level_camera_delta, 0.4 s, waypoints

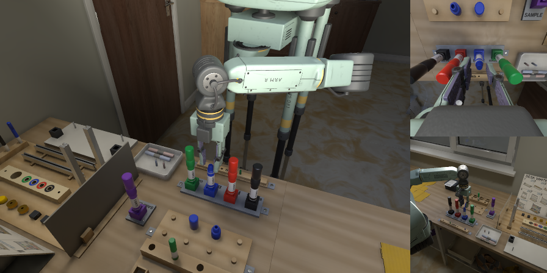R 5 463 481, 0 100 0, -92 0 39, 32. Base. Camera 1355, -1 62 79, 100 2 0

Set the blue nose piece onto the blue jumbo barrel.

R502543389500500500504
